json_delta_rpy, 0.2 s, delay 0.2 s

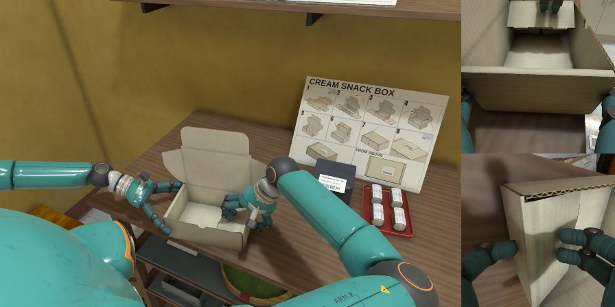R 472 -107 54, 3 45 -89, -17 88 44, 40, tips 0 -30 129, 12 29 130, -12 26 130. L 454 82 43, 19 -89 -40, -98 -19 -5, 126, tips 0 78 144, 12 -84 141, -12 -80 143. Base. Camera -14 -330 676, 72 36 -59, 42 -91 -4

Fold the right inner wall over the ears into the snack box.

{"right": {"position": {"x": -0.3, "y": -1.3, "z": -4.0}, "rotation": {"roll": -3.4, "pitch": -1.3, "yaw": -0.5}, "grip": 0.27, "thumb": {"thumb_x": 0.0, "thumb_y": 1.3, "thumb_z": 0.0}, "middle": {"middle_x": 0.0, "middle_y": -0.9, "middle_z": 0.0}}}
